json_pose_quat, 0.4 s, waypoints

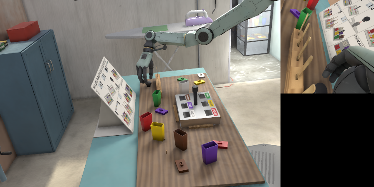R 760 82 62, 0 0 -100, 18 98 0, 51, tips 19 21 149, 31 91 150, 8 91 150, -14 48 80. Base. Camera 102 1487 724, 41 -80 -44, -91 -40 -12
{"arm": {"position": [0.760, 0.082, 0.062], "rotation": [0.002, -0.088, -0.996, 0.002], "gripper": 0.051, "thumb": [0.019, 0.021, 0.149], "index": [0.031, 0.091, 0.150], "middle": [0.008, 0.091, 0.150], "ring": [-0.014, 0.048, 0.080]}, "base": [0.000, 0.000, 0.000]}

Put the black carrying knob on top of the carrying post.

{"arm": {"position": [0.760, 0.082, 0.037], "rotation": [0.001, -0.088, -0.996, 0.002], "gripper": 0.028, "thumb": [0.019, 0.032, 0.149], "index": [0.031, 0.080, 0.150], "middle": [0.008, 0.079, 0.150], "ring": [-0.014, 0.048, 0.079]}}
